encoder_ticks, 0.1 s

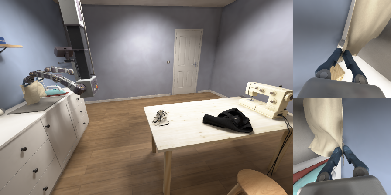R joints 132 2 10 39 -9 -45 -101, 649 -141 404, 71 29 -64, 59 24 77, 1. L joints 128 -16 9 32 17 -45 -89, 649 81 390, 77 0 -64, -64 0 -77, 2. Torso joints 399. Base. Camera -512 1576 675, -15 -92 -36, -98 17 -4
3545,2065,2166,2490,1941,1536,904,1,3509,1866,2150,2414,2243,1536,1039,2,399,0,0,2048

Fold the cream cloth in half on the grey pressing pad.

3572,2060,2154,2559,1947,1567,914,0,3541,1875,2176,2494,2251,1574,1038,4,399,0,0,2048
